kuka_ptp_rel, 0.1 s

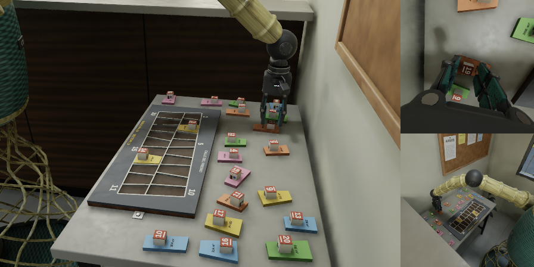R joints 115 -11 -13 69 21 -49 105, 925 -186 47, -1 0 -100, -90 43 1, 40. Torso joints 662. Base. Camera 457 -1090 541, 22 84 -49, 97 -24 1

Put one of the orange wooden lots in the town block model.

PTP_REL {A1 -0.36, A2 0.05, A3 0.00, A4 -0.14, A5 0.02, A6 0.23, A7 -0.02}
